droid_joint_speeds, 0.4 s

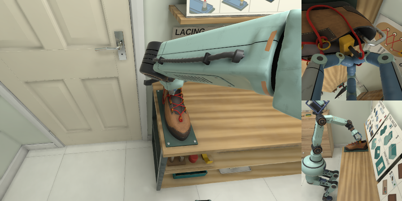R joints -26 -1 106 -59 55 89, 520 54 960, 56 -43 -71, 61 -36 70, 0, tips 0 -5 130, 9 4 134, -9 4 134. Torso joints 60. Base. Head -5 46. Camera 91 203 1305, 70 -6 -72, -8 -100 0

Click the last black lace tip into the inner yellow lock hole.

[0.00, 0.00, 0.01, 0.00, 0.00, 0.01, 1.00, 0.000, -0.030, 0.017, 0.055, 0.029, 0.053, -0.053, 0.032, 0.050, 0.000, 0.000, 0.000, 0.000, 0.00, 0.00]
